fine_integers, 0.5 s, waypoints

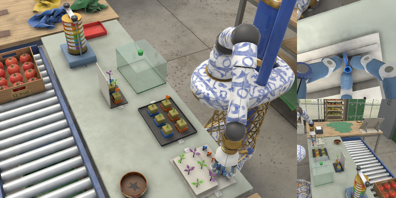R 336 419 26, 0 0 -100, 72 69 0, 16, tips 0 -16 147, 14 8 147, -14 8 147. Base. Camera 909 907 1105, -32 -64 -70, -90 44 0
33644,41897,2612,12295,28886,-1,1561,0,-1558,14666,1366,762,14674,-1400,815,14669,0,0,0

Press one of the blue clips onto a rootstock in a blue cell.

33638,41933,2276,12271,28899,39,538,0,-1028,14667,844,505,14677,-931,503,14671,5,-2,0
